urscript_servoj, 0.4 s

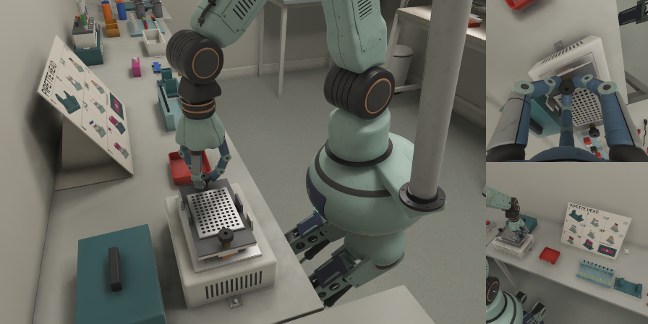R joints -22 3 121 -6 46 -108, 337 136 131, 1 0 -100, -68 73 -1, 20, tips 0 -18 146, 15 9 146, -16 8 146. Torso joints 192. Base. Camera 351 721 587, -13 -80 -59, -99 16 0
servoj([-0.3825, 0.0528, 2.1056, -0.0997, 0.8085, -1.8786])
rq_move(219)
set_thumb([0.000, -0.018, 0.146])
set_index([0.015, 0.009, 0.146])
set_middle([-0.016, 0.008, 0.146])
set_torso([0.192])
set_base([0.000, 0.000, 0.0000])

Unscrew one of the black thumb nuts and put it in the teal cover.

servoj([-0.3828, 0.0522, 2.1034, -0.0997, 0.8115, -2.7596])
rq_move(245)
set_thumb([0.000, -0.009, 0.141])
set_index([0.004, 0.001, 0.139])
set_middle([-0.002, 0.002, 0.139])
